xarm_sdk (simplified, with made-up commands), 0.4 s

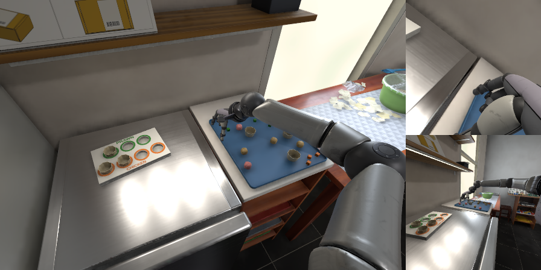R 584 -280 74, 2 26 -97, 100 -5 0, 52, tips 12 -5 105, 13 83 106, 5 36 62, -8 34 55. Base. Camera 126 -34 563, 66 -27 -71, -38 -92 0
arm.set_servo_cartesian([584.0, -280.0, 73.9, 179.9, -15.2, 87.0])
arm.set_gripper_position(547)
arm.move_thumb(12.4, -4.9, 104.7)
arm.move_index(12.8, 82.8, 105.6)
arm.move_middle(5.3, 36.3, 62.3)
arm.move_ring(-8.0, 34.0, 55.3)
base.move(0.0, 0.0, 0.0)

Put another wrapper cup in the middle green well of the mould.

arm.set_servo_cartesian([572.2, -399.6, 73.2, 180.1, -14.8, 82.3])
arm.move_thumb(12.5, -5.6, 104.6)
arm.move_index(12.9, 81.9, 105.5)
arm.move_middle(5.4, 36.4, 62.0)
arm.move_ring(-8.0, 34.0, 55.0)
base.move(-0.1, -0.1, 0.0)
